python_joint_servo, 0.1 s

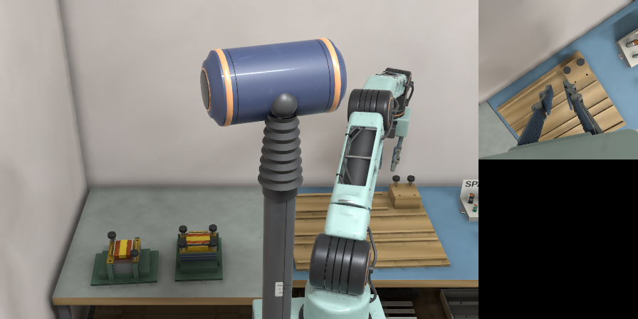R joints 19 55 -8 54 8 63 -5, 676 -268 146, 15 -5 -99, -36 -93 -1, 28. Torso joints 347. Base. Camera -963 244 1170, 85 -4 -52, -6 -100 -1
arm.servo_j([0.339, 0.959, -0.132, 0.938, 0.138, 1.096, -0.095])
arm.gripper.move(0.028)
torso.move(0.347)
base.move(0.000, 0.000, 0.000)

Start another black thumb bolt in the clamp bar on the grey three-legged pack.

arm.servo_j([0.378, 1.080, -0.145, 0.750, 0.146, 1.148, -0.059])
